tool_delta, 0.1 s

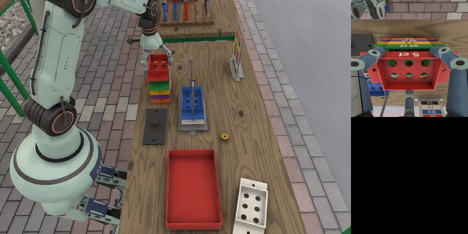R -131 670 954, 0 100 0, 51 0 86, 109, tips 0 -62 147, 50 24 148, -61 35 146. Base. Camera 823, -4 73 68, 100 5 0

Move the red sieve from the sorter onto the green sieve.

R500500508500500500485t500506501i490499500m518489502 B500500500
